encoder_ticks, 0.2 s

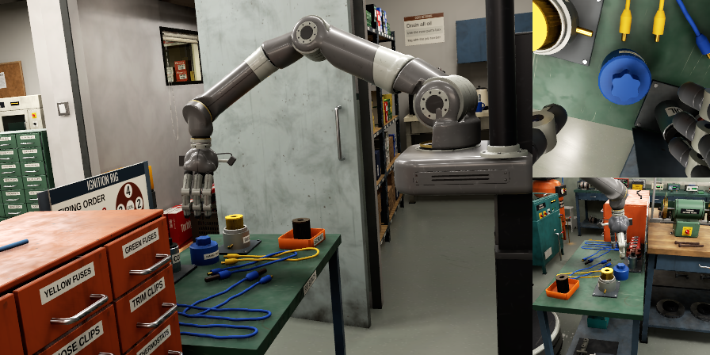R joints 18 56 19 68 -32 64 -123, 767 -69 166, 8 6 -100, -28 96 3, 102, tips 0 -64 176, 30 61 178, 0 61 178, -30 62 178. Torso joints 860. Base. Camera -45 1403 502, 37 -91 -16, -93 -36 -9
2250,2685,2266,2820,1684,2775,650,102,0,-64,176,30,61,178,0,61,178,-30,62,178,860,0,0,2048

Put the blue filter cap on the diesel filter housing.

2223,2733,2278,2747,1601,2863,430,102,0,-63,176,30,60,178,0,61,178,-30,61,179,860,0,0,2048
